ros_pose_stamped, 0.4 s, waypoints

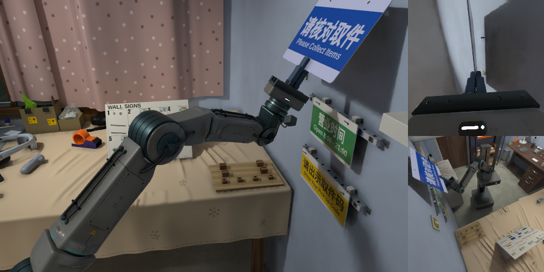R 491 -591 592, 9 -51 86, 15 -84 -52, 2. Base. Camera -312 -356 763, 90 5 -43, 4 -100 -3
pose: {position: {x: 0.4907, y: -0.5905, z: 0.5917}, orientation: {x: -0.021, y: 0.268, z: -0.959, w: 0.086}}
gripper: {position: 0.0017}
base: {forward: 0.0000, left: 0.0000, turn_left: 0.000}

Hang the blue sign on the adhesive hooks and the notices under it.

pose: {position: {x: 0.4943, y: -0.6066, z: 0.5866}, orientation: {x: -0.020, y: 0.262, z: -0.961, w: 0.086}}
gripper: {position: 0.0000}
